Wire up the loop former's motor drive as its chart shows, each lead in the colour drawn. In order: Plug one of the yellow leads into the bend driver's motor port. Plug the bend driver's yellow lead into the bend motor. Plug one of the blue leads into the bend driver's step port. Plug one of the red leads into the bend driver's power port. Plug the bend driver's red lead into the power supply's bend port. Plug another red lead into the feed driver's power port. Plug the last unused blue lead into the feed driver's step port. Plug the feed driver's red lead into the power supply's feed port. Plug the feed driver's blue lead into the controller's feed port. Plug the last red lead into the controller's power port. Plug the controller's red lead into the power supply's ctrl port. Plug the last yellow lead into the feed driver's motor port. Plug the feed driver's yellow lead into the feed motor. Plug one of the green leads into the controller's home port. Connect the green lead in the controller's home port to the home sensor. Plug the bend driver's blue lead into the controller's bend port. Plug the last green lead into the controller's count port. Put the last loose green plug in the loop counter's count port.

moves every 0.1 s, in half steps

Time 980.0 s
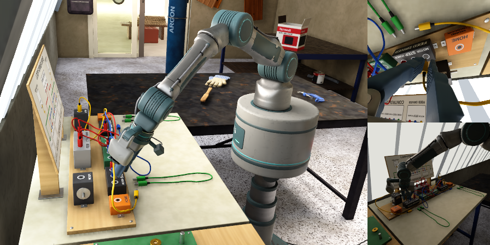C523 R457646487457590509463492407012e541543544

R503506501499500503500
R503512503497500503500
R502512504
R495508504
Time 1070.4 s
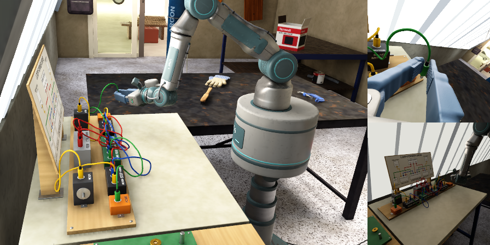C523 R435631629417516554552486584012e518530597

R465510507485464518500
R468518498486474512500
R470522494490484507500
R478518495494492504500
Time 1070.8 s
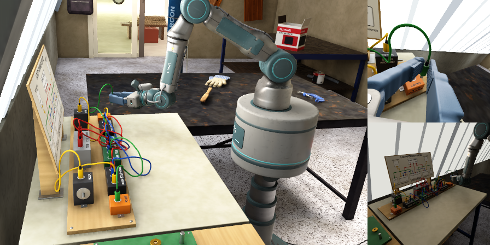C523 R428636629408513538538497593012e514535606

R487510496498496502500
R497504496500498500500
hold
hold
hold
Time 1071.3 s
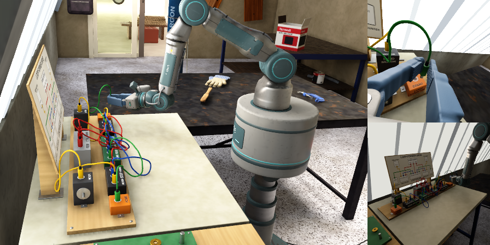C523 R427637629408513537537498593012e513537607

R490504500
R479514498
R477520496502500500500
R479518496
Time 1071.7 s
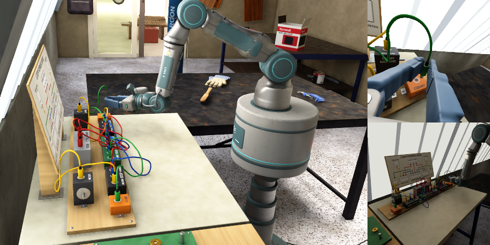C523 R423640628408513537537497593012e511541606

R481518497
R484518498
R492510499
hold
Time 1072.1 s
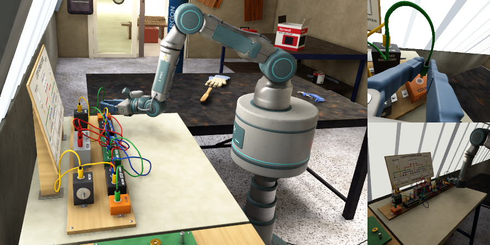C523 R419644628408513537537497593012e509545606

hold
R502496500
hold
R502500498500500498500
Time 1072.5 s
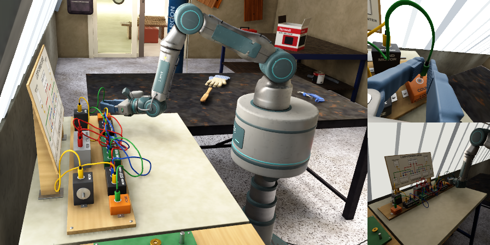C523 R419644628408513537537497593012e509545606

R505506495
R505510495500500498500
R500510500
R496506502
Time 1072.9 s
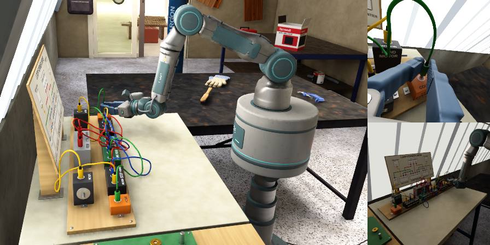C523 R419646628408515537537496593012e508546606

R498504502
R500504502
R502506500
R502506500
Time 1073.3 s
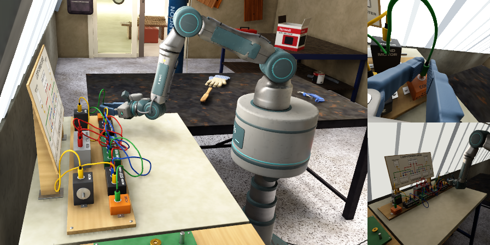C523 R419648628408514537537496593012e508548606

hold
hold
hold
R502508500
R502514500
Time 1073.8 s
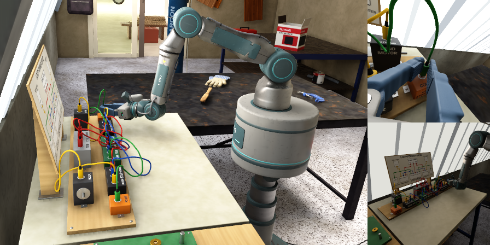C523 R419648628408515537537496593012e507549606

R502516500
R502516500
R502518500
R500518500
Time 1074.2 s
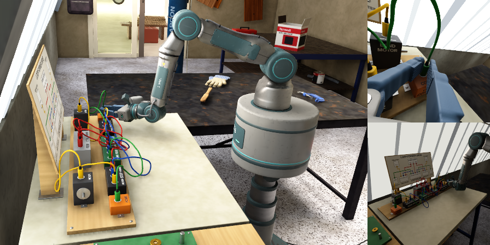C523 R419650628408514537537497593012e506551606

hold
hold
R502506500
R502498500
R502496500
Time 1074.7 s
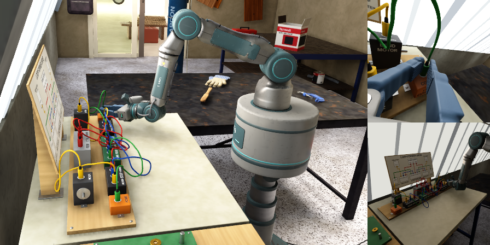C523 R419650628408514537537496593012e507551606

R502492500
hold
hold
R502496500500500502510
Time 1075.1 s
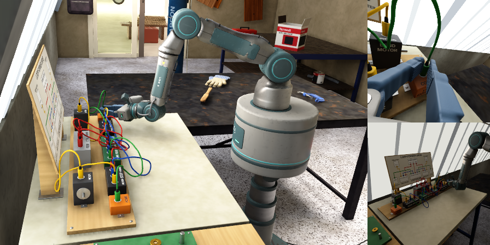C523 R419650628408515537537496593012e507550606

R502498500500500502508
hold
hold
hold
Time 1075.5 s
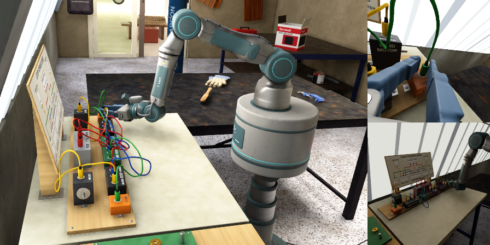C523 R419650628408514537537496593020e507550606

R502500498
hold
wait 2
R510494499
R522490495
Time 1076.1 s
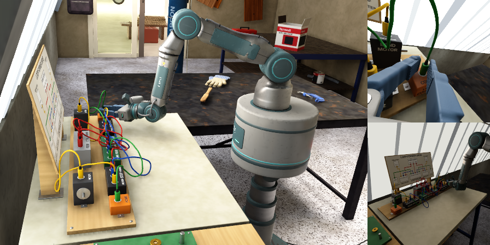C523 R420650628408514537537496593020e507550606

R543480487498500500500
R562472477498502498500
R576464464494504499500
R583466455489504498510
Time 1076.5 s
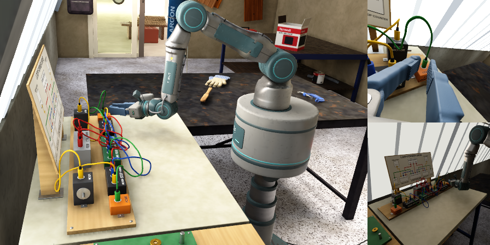C523 R434644621409517537538500593020e511542601

R585468441485504498500
R585474427481506495500
R582478415478504494500
R582480407478500494500
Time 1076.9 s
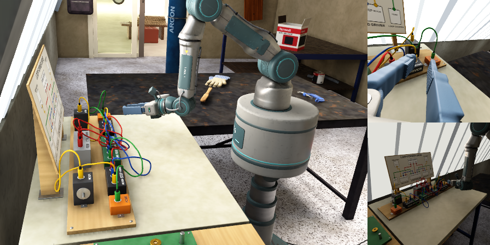C523 R451639605410526536540512591030e520530587

R579482403480498494500
R577484402481496494500
R578486404480496496500
R580486406480496496500
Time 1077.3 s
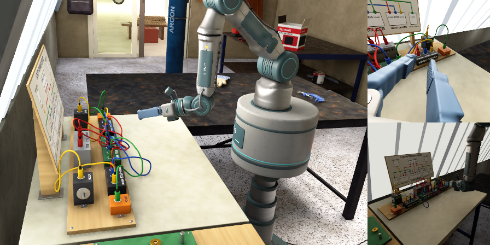C523 R468637583410534529537524590030e534522572

R584486408478496496500
R585486415476498495500
R581490432474504495500
R573492447474506496500
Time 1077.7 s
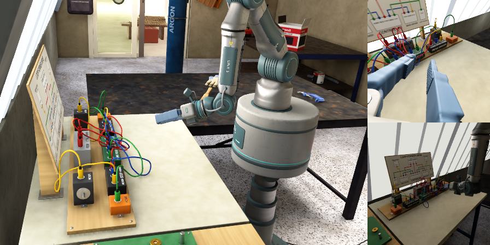C523 R486634566411541522539538584030e551515561

R553494468480506498500
R531496484488504498500
R513498495
hold
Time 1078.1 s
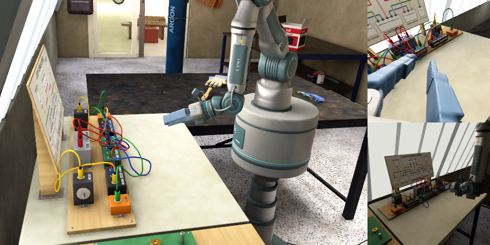C523 R492634562412543521541544580030e557513559

hold
R502498501
hold
hold
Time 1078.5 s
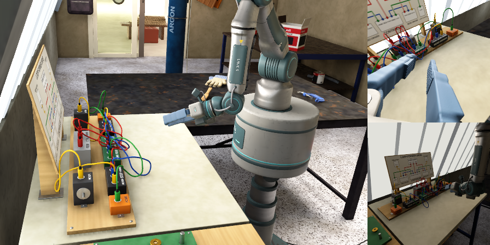C523 R492634562412543521541544580030e558513559

hold
hold
hold
hold
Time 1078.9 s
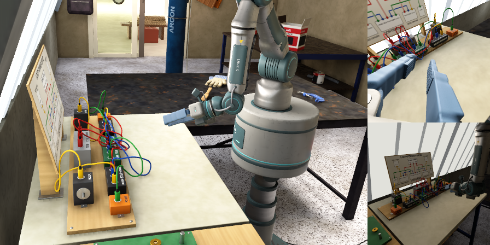C523 R492634562412543521541544580030e558513559

done
